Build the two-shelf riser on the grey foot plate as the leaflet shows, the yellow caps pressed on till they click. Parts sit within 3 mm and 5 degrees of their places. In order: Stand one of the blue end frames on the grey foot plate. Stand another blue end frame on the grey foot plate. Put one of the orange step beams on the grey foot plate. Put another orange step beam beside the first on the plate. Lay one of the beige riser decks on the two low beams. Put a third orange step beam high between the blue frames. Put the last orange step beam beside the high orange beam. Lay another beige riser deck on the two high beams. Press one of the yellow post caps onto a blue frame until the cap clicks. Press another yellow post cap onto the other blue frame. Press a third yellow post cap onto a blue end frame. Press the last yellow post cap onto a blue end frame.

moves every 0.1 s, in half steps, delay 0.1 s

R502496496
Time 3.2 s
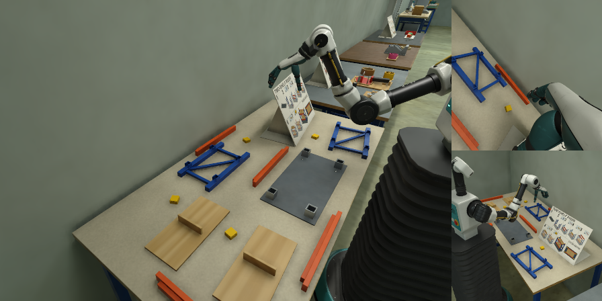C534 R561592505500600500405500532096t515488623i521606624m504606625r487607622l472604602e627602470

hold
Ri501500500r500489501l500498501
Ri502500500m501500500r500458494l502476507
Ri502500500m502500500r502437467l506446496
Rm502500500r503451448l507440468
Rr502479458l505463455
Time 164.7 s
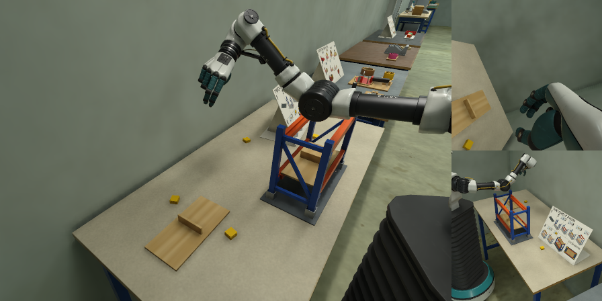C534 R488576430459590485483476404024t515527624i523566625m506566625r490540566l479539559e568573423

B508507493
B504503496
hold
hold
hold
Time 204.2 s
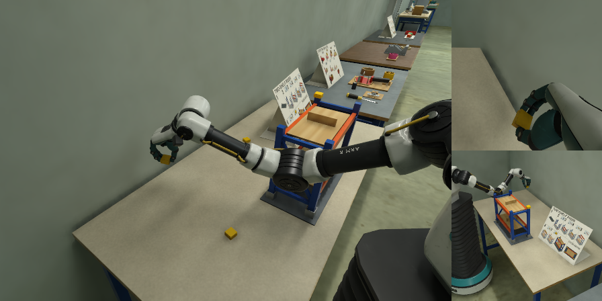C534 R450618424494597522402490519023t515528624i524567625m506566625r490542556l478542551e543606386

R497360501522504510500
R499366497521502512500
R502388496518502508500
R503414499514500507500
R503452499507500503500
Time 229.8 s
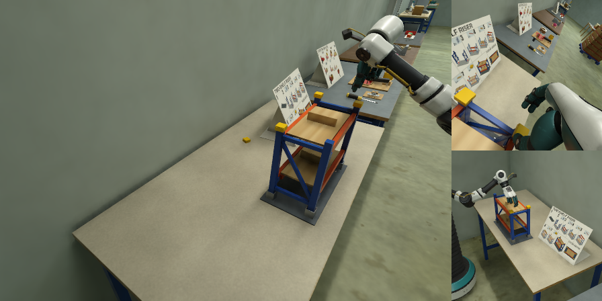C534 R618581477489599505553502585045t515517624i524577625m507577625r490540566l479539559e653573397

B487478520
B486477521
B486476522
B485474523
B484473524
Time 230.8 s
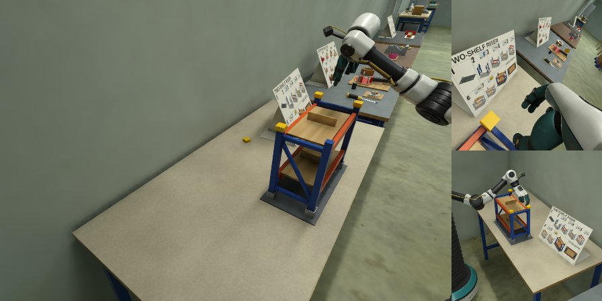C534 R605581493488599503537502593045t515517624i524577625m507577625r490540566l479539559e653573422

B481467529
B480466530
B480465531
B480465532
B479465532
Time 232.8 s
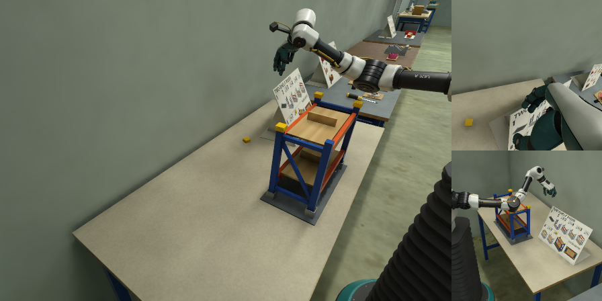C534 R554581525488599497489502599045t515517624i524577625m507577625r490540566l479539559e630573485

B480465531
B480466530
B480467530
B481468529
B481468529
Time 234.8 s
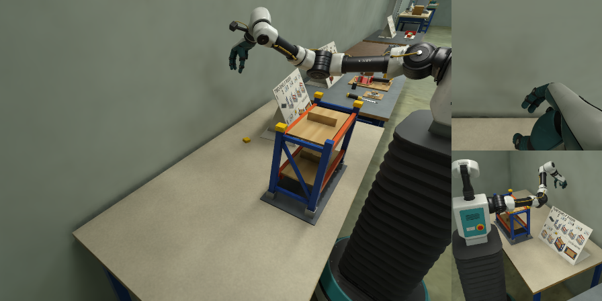C534 R511581531490599493456502590045t515517624i524577625m507577625r490540566l479539559e598573518

B493489509
B495491508
B496493507
B496494505
B497495504
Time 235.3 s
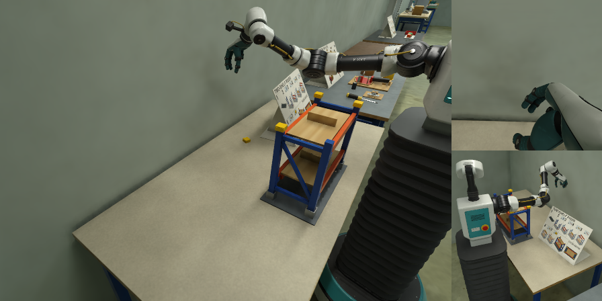C534 R507581531490599492452502588045t515517624i524577625m507577625r490540566l479539559e594573522

hold
B499499501
hold
hold
hold
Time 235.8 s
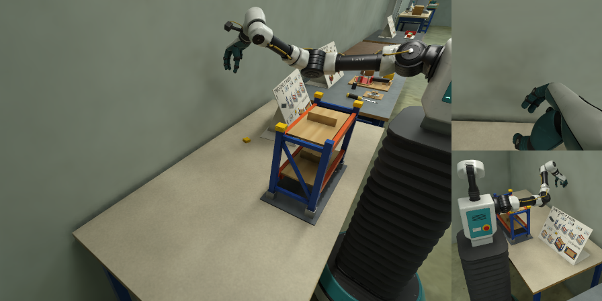C534 R506581531490599492452502588045t515517624i524577625m507577625r490540566l479539559e594573522

hold
R505526494502500496500
R506558487504502491500
R507590486507502490500
R510610483509502491500
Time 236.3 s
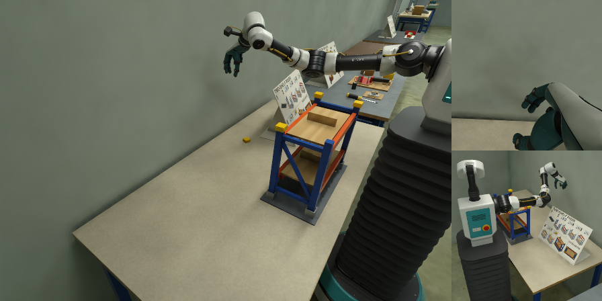C534 R507589529494600494453503588045t515517624i524577625m507577625r490540566l479539559e595576523

R516614485509500491500
R519608489505500494500
R518590491503500495500
R517564492502498496500
R511534494
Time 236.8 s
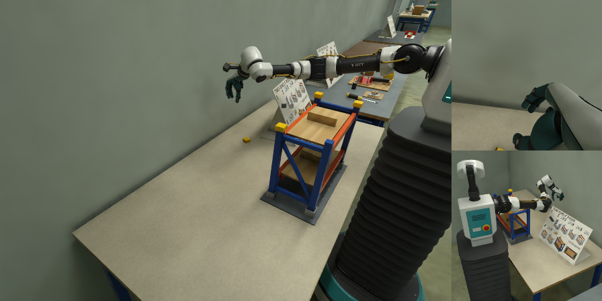C534 R510615527501600500453500588045t516517624i524577625m507577625r490540566l479539559e599581527

hold
hold
hold
hold
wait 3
R504496497 B498502497
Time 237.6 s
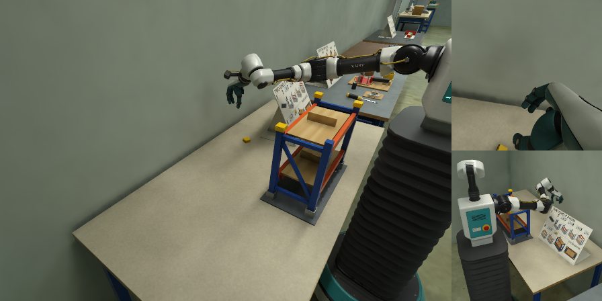C534 R511620526501600500452501588045t516517624i524577625m507577625r490540566l479539559e600582528

B495506491
R507494499 B493510486
B494508490
hold
hold
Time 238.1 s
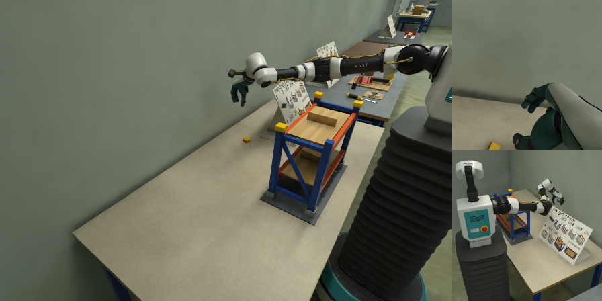C534 R518619531501600500455500589045t516517624i524577625m507577625r490540566l479539559e607582530

hold
hold
hold
hold
hold
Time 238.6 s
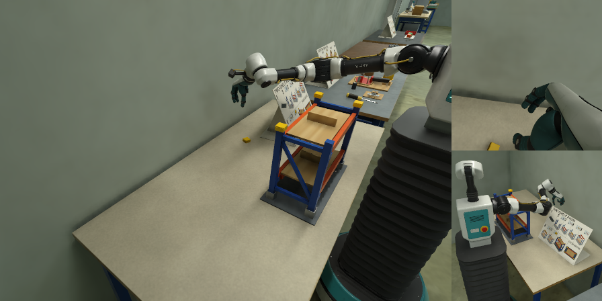C534 R516620531502600500455501589045t516517624i524577625m507577625r490540566l479539559e606583530

hold
hold
hold
R510524493
R520552490501498498500
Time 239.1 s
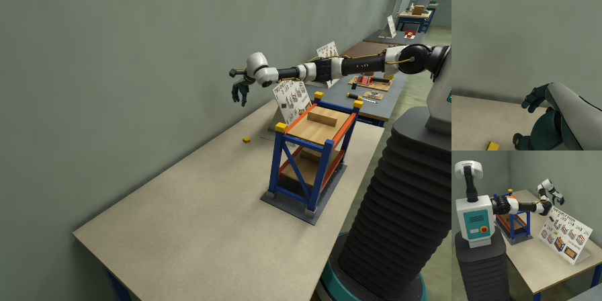C534 R517620531501600500455501589045t516517624i524577625m507577625r490540566l479539559e606582530

R527580489501496498500
R532596488500496500500
R539602487499496502500
R541598488498494504500
R531580490
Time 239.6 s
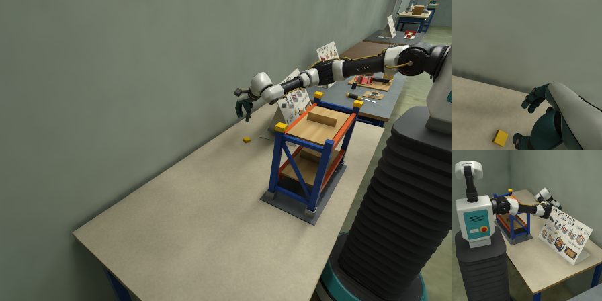C534 R524644528501600500452500588045t516517624i524577625m507577625r490540566l479539559e613587536

R517558492
R507530494
hold
hold
R503496499
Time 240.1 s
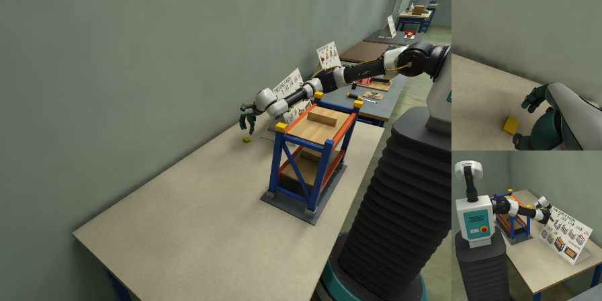C534 R527655527501600500451501587045t516517624i524577625m507577625r490540566l479539559e616595533

hold
R503510499t500503500i500499500m500499500
R503534499500498500500t500509499i499496500m500496499r500500498l500500499
R502554496t500504500i500498500m500498500r500499500l501500500
R502558496t499498500r500500501l500500501
R502544496t499500500i500499500r500500501l500500501
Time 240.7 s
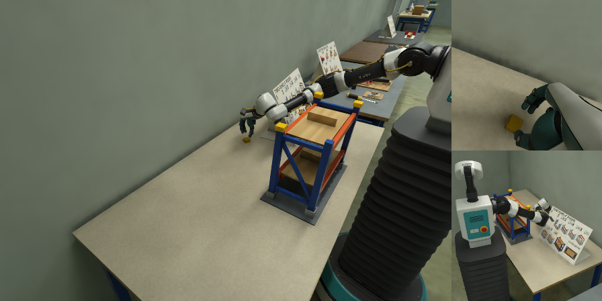C534 R527663527501600499450501587037t516523624i524574625m507574625r490540565l479539559e618605527

R503524499501500503500t500507499i500496499m500496499r500501499l500500499
R503508499t500504500i500498500m500498500r500500499l500500499
Rt501510498i500495499m500494499r500500498l500500498
R503496499t500495501i500501501m500501501r500500501l500500501
hold
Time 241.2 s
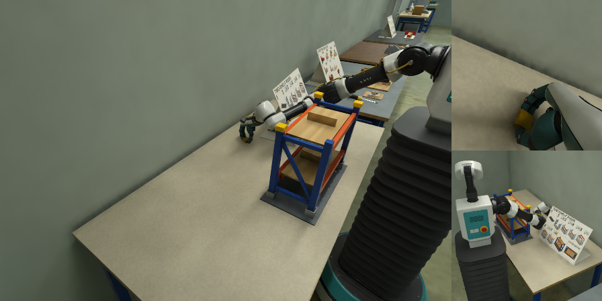C534 R527669527500600500450500587027t516528623i524570625m507571624r490540564l478539558e619608525

Rt500501500i500499500m500499500
Rt501515497i499493499m499492498r500500498l501501498
Rt500504500i500495500m500496500r499500500l501500500
Rt500497501i500501501m500501501r500500501
Rt500507498i500496499m500496499r500500499l500499500
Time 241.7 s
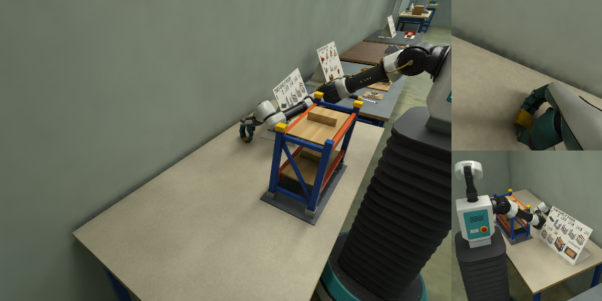C534 R527668527500600500450500587027t515527624i524569626m506569625r490540565l479539559e619608525

Rt502519494i499492497m500491497r500500497l500500497
Rt502525491i499488496m499488495
Rt502523493r500500497l501501497
Rt502523493i499487497m499488496r500500497l501501498
R503494499t502523492l501501498
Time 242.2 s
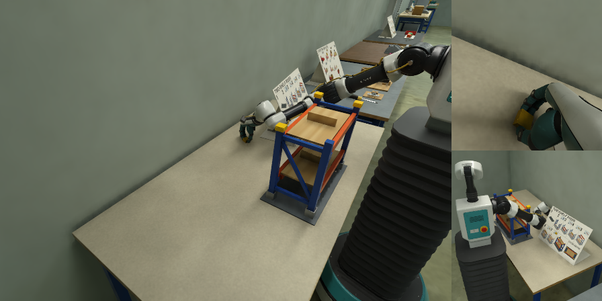C534 R527668527500600500450500587024t516529623i524568625m506568624r490540562l479540556e619608525

R503488499r500500497l500500498
R501476498l500500498
R501462498
R502446501r500501498l500501498
R503444499
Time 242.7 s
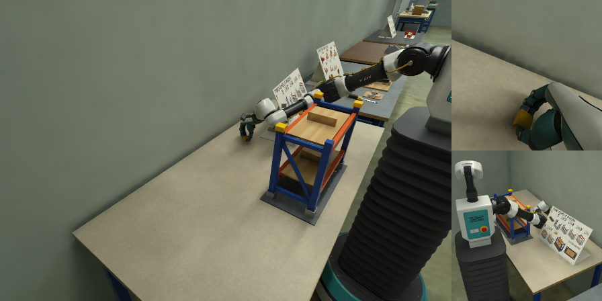C534 R527663527500600500450500587024t515529624i524568625m506568625r490540559l479540553e618602530

R504448497
R504464497r500501499l500501499
R503480499
hold
Rr499501499
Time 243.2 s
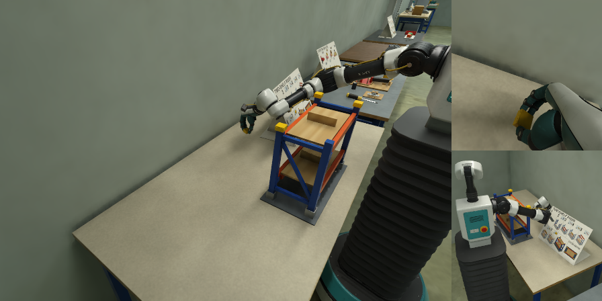C534 R527655527500600500450500587023t515529624i524568625m506568625r490542557l478542551e616595534

hold
R500490500
R491468500499502497500
R479440501498504495500
R470408503495508491500
R464386505491508491500
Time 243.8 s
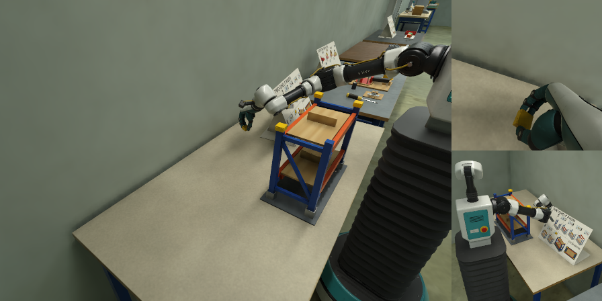C534 R524647527503600498452503588023t515529624i524568625m506568625r490542556l478542551e612592531

R467374504486506491500
R474370508483506494500
R482372509479504497500
R487374514478502501500
R492380516476500504500
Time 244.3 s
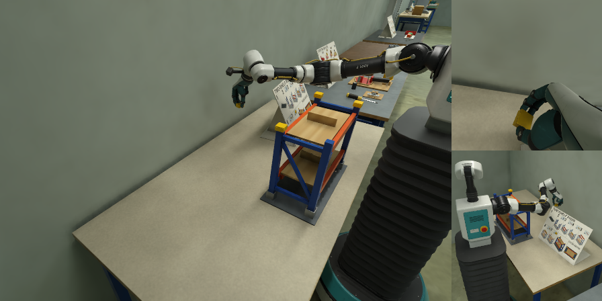C534 R516615529508598483457519588023t515529624i524568625m506568625r490542556l478542551e602581525

R498384519473498505500
R501400521477498507500
R503420517481498507500
R505454509489500506500
R506482501
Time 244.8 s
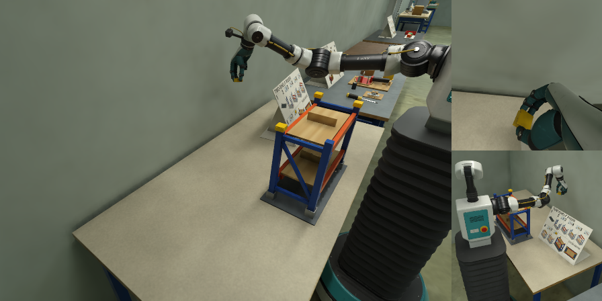C534 R514590533504593464454534582023t515529624i524568625m506568625r490542556l478542551e598572522

hold
hold
hold
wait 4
B499501501
B497507506
